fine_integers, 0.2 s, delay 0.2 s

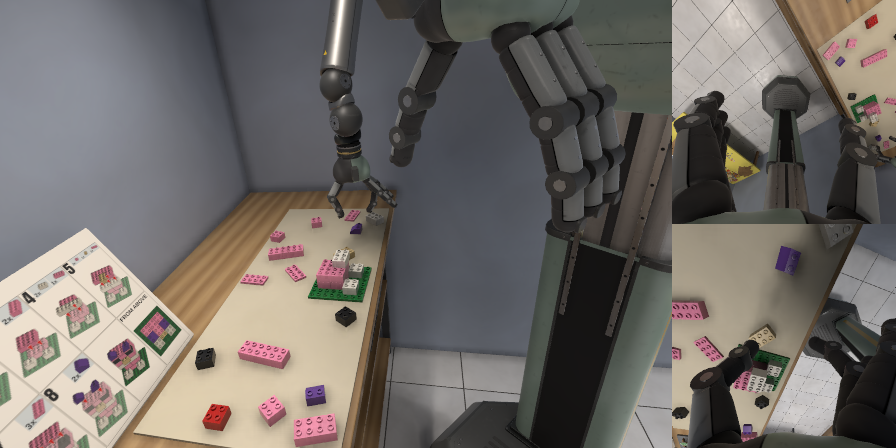R 129 -503 124, -1 0 -100, -89 46 1, 58, tips 0 -39 145, 23 102 129, 0 37 146, -23 98 134. L 440 51 453, 0 0 -100, 0 -100 0, 126, tips 0 76 145, 23 -74 147, 0 -74 147, -23 -74 147. Base. Camera 673 204 555, -50 -73 -46, -79 60 -11
12853,-50264,12403,16213,-26815,-19,5813,0,-3918,14506,2303,10197,12941,0,3665,14618,-2303,9752,13371,43963,5079,45279,-31401,-4,49,12610,0,7574,14486,2303,-7403,14656,0,-7403,14656,-2303,-7403,14656,0,0,0

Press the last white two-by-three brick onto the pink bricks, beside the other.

4417,-55833,11033,19821,-24271,-43,5800,0,-3914,14523,2303,10179,12977,0,3701,14621,-2303,10164,12961,44014,5061,45250,-31405,-5,62,12610,0,7574,14486,2303,-7403,14656,0,-7403,14656,-2303,-7403,14656,2,-4,3
